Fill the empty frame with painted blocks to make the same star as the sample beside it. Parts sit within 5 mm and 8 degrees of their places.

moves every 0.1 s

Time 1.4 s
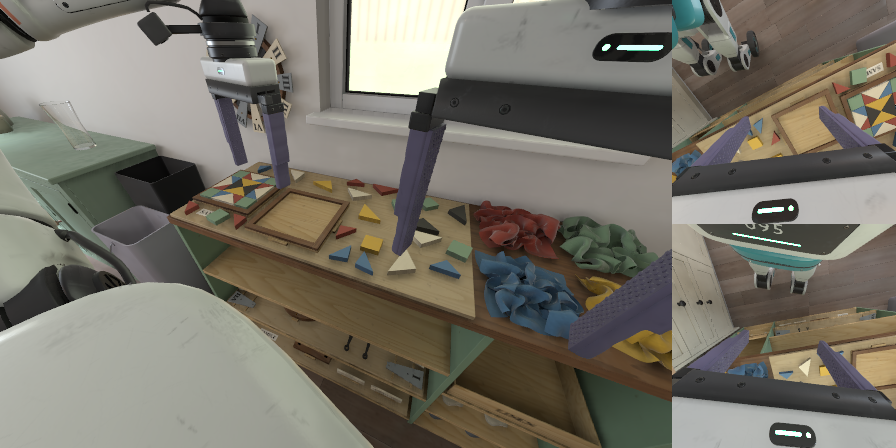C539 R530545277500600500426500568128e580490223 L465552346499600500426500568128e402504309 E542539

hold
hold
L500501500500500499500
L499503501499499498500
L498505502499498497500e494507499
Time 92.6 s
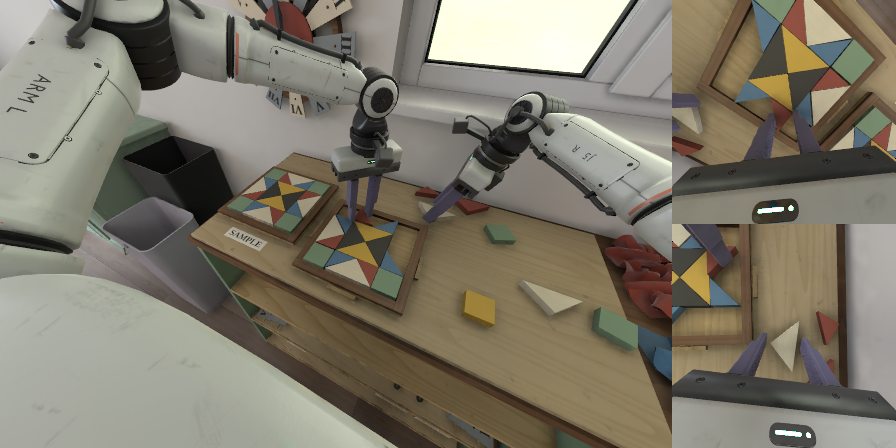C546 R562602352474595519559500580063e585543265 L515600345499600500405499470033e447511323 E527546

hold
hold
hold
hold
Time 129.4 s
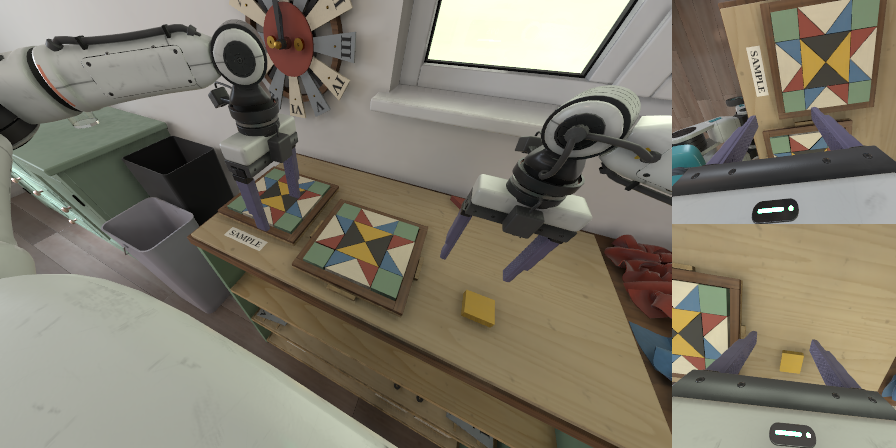C546 R568595305500600501589500454099e611536243 L471585335500600500546500589100e399525313 E527546

R535500462
R535501462
R535501462
R535500462
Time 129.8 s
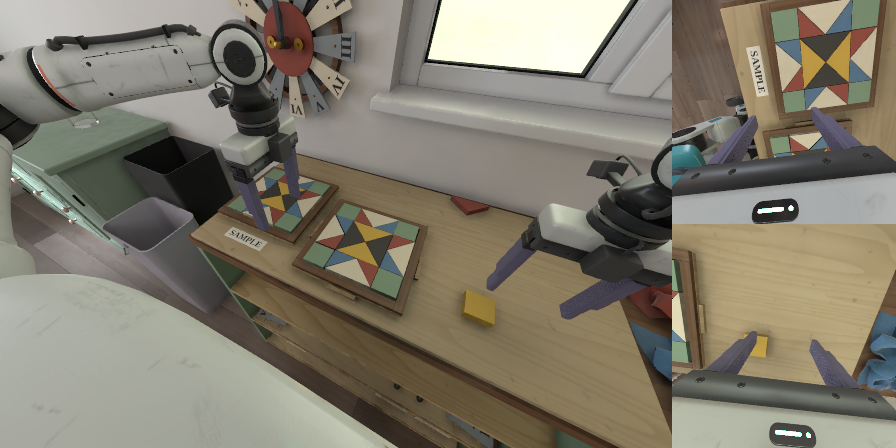C547 R584596288500600500589500454099e623537224 L471585335500600500546500589100e399525313 E527546

R535497462
R534493463
R531486467
R527479472
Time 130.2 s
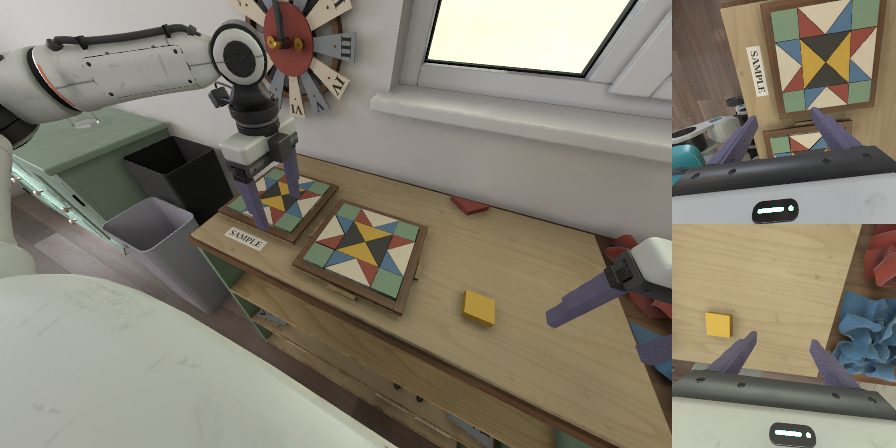C546 R598592272500600500589500454099e628537204 L471585335500600500546500589100e399525313 E527546

R519479479
R511484487
R505491495
R502497499
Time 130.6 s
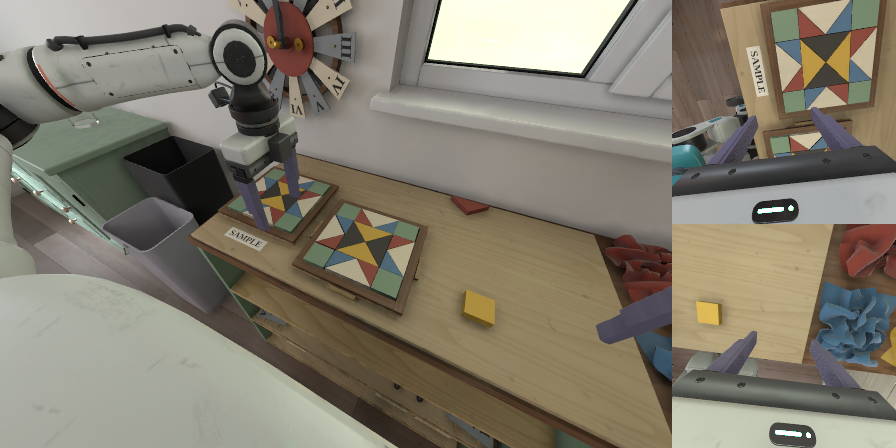C546 R604585266500600500589500454099e628536197 L471585335500600500546500589100e399525313 E527546

hold
hold
hold
hold
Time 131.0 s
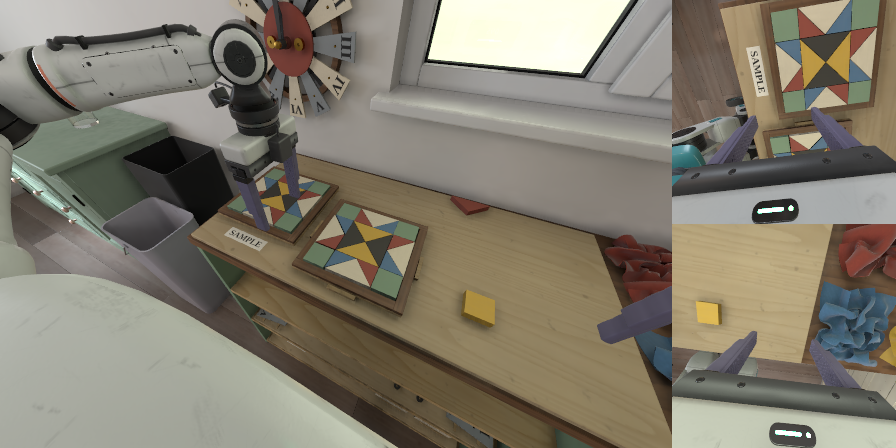C546 R604585266500600500589500454099e628535197 L471585335500600500546500589100e399525313 E527546

hold
hold
hold
hold
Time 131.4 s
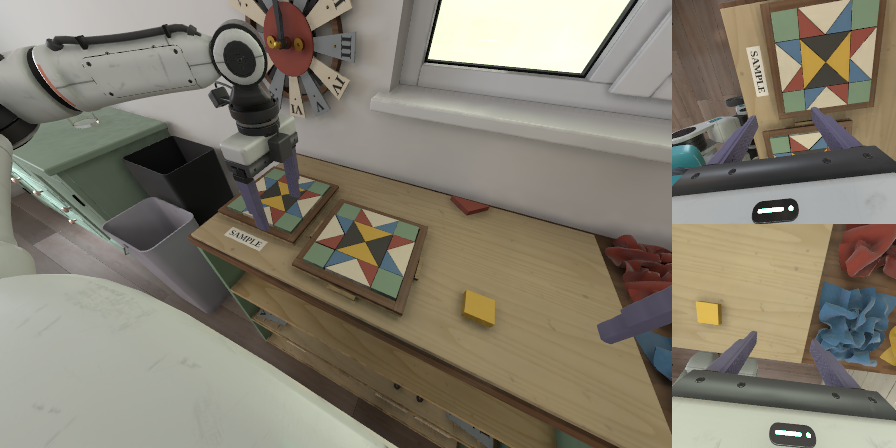C546 R604585266500600500589500454099e628535197 L471585335500600500546500589100e399525313 E527546

done
